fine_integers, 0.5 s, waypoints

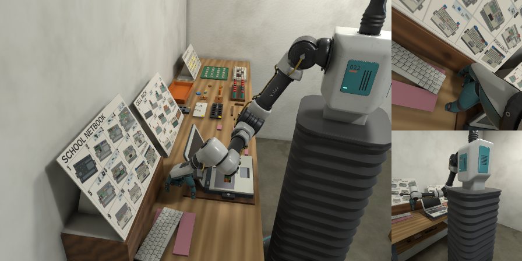R 357 -497 80, 1 0 -100, 8 -100 0, 56, tips 15 -2 124, 15 95 125, 6 43 75, -9 40 66, -21 39 59. Base. Camera 1103 -159 810, -81 -31 -50, -38 93 3
35729,-49687,8033,31346,1205,97,5568,1484,-153,12433,1515,9500,12516,648,4330,7462,-942,4007,6599,-2077,3883,5936,0,0,0

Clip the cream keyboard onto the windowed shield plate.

36590,-49074,8006,31290,1199,-48,5579,1491,-147,12435,1527,9451,12500,639,4351,7443,-944,4007,6607,-2061,3886,5939,7839,5860,-76
